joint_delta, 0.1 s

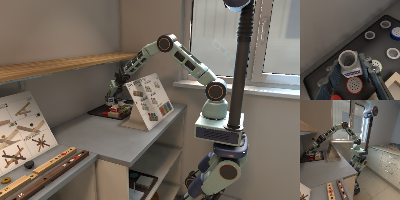R joints -4 44 -9 85 -53 16 76, 771 -109 95, 62 -33 -71, -47 -88 -1, 43. Torso joints 341. Base. Camera -112 1197 534, 38 -88 -28, -92 -40 1

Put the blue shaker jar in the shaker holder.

R442503450497520570581495 B500500500
